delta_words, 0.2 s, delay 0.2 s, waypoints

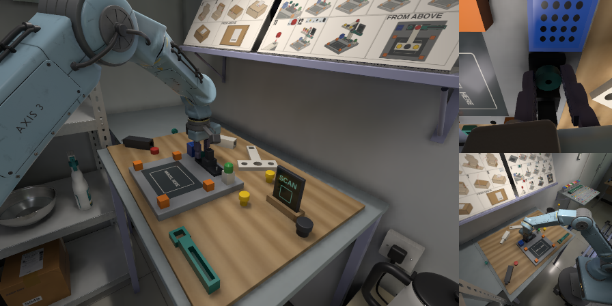R -81 328 644, 0 100 0, 66 0 75, 26. Camera 392, 2 44 90, 100 -5 0

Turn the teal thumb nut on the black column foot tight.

R left 3 away 12 cw 54 close 3
